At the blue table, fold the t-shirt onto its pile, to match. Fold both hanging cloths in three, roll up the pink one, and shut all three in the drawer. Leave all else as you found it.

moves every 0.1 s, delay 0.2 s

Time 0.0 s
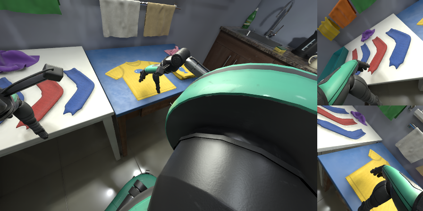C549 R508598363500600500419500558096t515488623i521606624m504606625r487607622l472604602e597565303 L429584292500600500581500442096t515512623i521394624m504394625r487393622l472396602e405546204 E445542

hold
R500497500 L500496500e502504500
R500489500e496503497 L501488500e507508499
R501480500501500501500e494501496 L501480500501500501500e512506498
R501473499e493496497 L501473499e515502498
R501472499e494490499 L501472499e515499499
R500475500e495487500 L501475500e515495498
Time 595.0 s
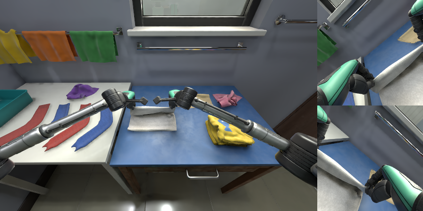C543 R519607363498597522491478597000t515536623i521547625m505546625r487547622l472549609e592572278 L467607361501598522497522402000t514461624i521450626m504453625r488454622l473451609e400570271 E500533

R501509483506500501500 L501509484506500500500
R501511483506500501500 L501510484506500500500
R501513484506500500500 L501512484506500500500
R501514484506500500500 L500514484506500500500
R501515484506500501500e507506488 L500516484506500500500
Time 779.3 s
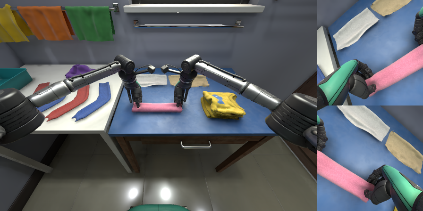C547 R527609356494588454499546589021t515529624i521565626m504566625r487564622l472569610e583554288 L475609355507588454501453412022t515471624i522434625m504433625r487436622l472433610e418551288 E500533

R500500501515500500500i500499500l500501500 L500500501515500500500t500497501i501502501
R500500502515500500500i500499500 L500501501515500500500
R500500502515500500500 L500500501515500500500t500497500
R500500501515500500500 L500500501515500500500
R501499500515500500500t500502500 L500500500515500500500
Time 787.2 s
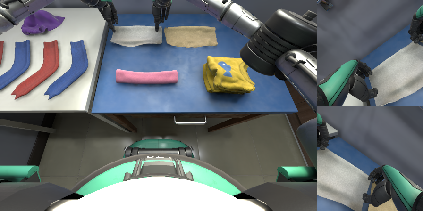C570 R500593385495600500499500600042t515518625i521575625m504575625r487576621l472577610e562546298 L450593385505600499500499400042t515482624i521425625m504425625r487425622l472423609e405542286 E500556

R499508500 L501507501
R497515501 L503514501
R497518501 L504517501
R497515501e496503500 L503515501
R498513499e497502500 L502513501
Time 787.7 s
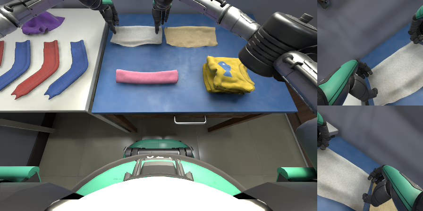C569 R500596386495600500500500600042t515518625i521575625m504575625r487576621l472577610e561547298 L450596385505600500500500400042t515482624i521425625m504425625r487425622l472423609e405543287 E500556

R498511499 L502512500
R499509500 L501509500
R500509500 L500509500
R500507500 L500507500
R500506499 L500506500
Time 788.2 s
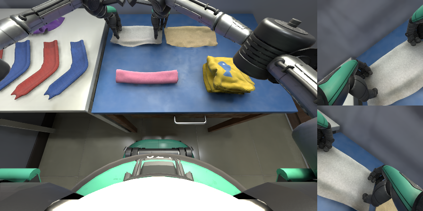C570 R499602386495600500500500600042t515518625i521575625m504575625r487576621l472577610e559549298 L451602386505600500500500400042t515482624i521425625m504425625r487425622l472423609e407545287 E500556

R500504499 L500504500
R500504499 L500503500
Lm500500501
Rm500500501
Li500499500
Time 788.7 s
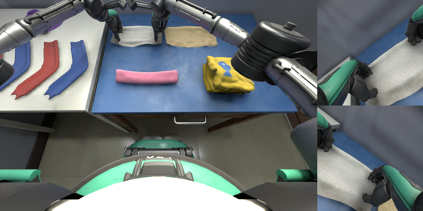C569 R499605386495600501500499600042t515518625i521575625m504575625r487576621l472577610e558550298 L451605386505600500500500400042t515482624i521425625m504425625r487425622l472423609e408547287 E500556

Rt500500499
hold
R500504498 L500503498m501500501
R500504495m501500501 L500503495
R500504491 L500503491
R501504489 L500503488
R501504487t500500501m500500501 L500503487
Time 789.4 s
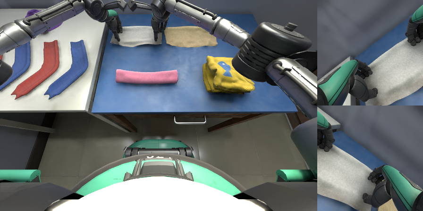C569 R498605386495600501499499600042t515519624i521575625m504575625r487576621l472577610e559550298 L451605385505600501500501400042t515482624i521425625m504424625r487425622l472423609e407547287 E500556

R501503486 L499503486
R501503485 L499503485m499501500
R501504485m499499501 L499503484e489497493
R500504484t500499500 L500503484
R500504484 L500503484m500501500
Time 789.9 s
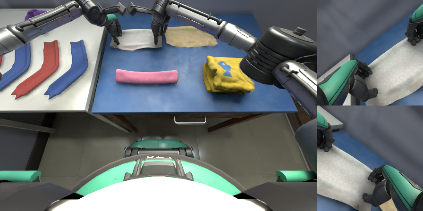C569 R499605379495600502499498600042t515519625i521575625m505576626r487576621l472577610e565552297 L451605379505600501500501400042t515482624i521425625m504424626r487425622l472423609e402547283 E500556

R501504484m500498500e510500498 L500503484
R501504484 L500503484
R501504484m500498500 L499503484
R500503484m500498500 L500503484
R501503485 L500503485
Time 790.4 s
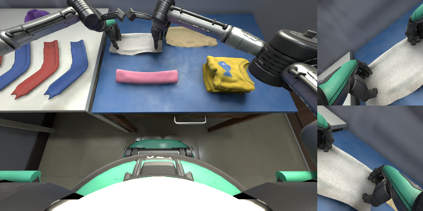C569 R499605371495600502499498600042t515519625i521575625m504576626r487576621l472577610e570553296 L451605371505600501500501400042t515482624i521425625m504425625r487425622l472423609e397546279 E500556

R500503486 L500503486
R500503488 L499503488
R500503490 L499503489
R501503493 L499503492
R501503496
